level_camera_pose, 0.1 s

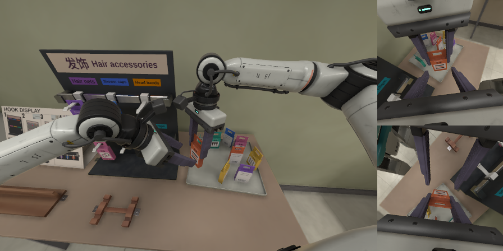R 32 333 296, -7 100 -5, -52 0 85, 57. L -13 328 269, 55 77 34, 52 0 -85, 74. Base. Head -18 38. Camera 577, 0 62 79, 100 0 0
R508583324493600495448500585057 L497582317555577534552500415074 B500500500 E500500

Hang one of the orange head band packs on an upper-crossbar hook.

R508583324493600495448500585053 L497583317555577534552500415074
